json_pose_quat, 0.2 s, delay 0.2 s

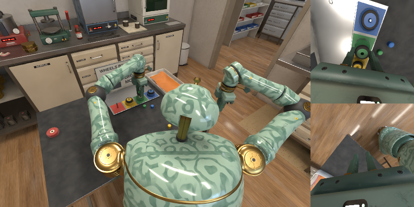R 442 -254 130, 0 0 -100, -100 0 0, 22. L 638 171 69, -1 1 -100, -85 -53 0, 42. Base. Camera -129 101 691, 73 -3 -68, -2 -100 2
{"right": {"position": [0.442, -0.254, 0.130], "rotation": [0.001, -0.706, 0.708, -0.001], "gripper": 0.022}, "left": {"position": [0.638, 0.171, 0.069], "rotation": [0.002, -0.875, 0.484, 0.004], "gripper": 0.042}, "base": [0.000, 0.000, 0.000]}

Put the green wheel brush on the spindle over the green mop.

{"left": {"position": [0.638, 0.171, 0.060], "gripper": 0.035}}
